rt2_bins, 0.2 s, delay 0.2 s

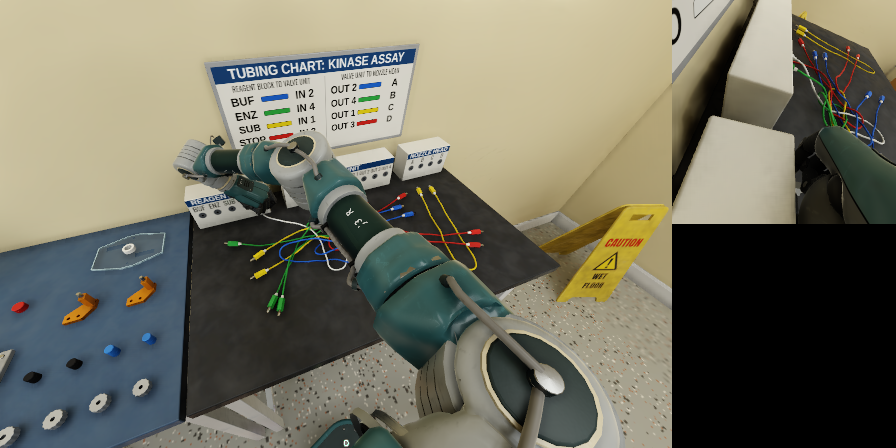R 670 -236 41, 20 -8 -98, -63 -78 -6, 0, tips 11 38 104, 18 60 109, 6 46 62, -10 43 56, -22 42 51. Base. Head -41 46. Camera 112 -53 538, 53 -45 -72, -65 -76 0

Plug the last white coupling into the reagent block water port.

0 116 132 128 128 128 128 255 128 128 128 128 128 128 128 128 128 128 128 128 128 128 128 129 128 128 128 128
